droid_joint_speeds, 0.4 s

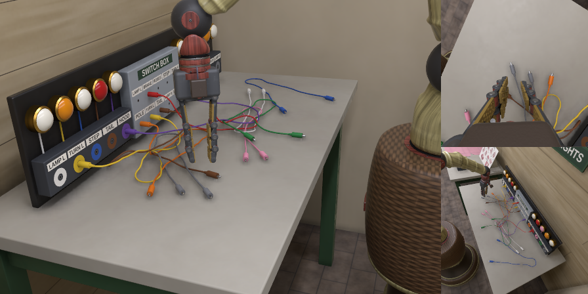R joints -28 13 28 87 9 52 -99, 529 304 890, -6 11 -99, 86 51 0, 30. Torso joints 97. Base. Camera 127 1161 1331, 35 -84 -42, -93 -37 -4

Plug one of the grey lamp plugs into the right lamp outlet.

[-0.16, 0.05, 0.01, -0.03, -0.01, 0.03, -0.35, 0.78, 0.000, 0.000, 0.000, 0.000]
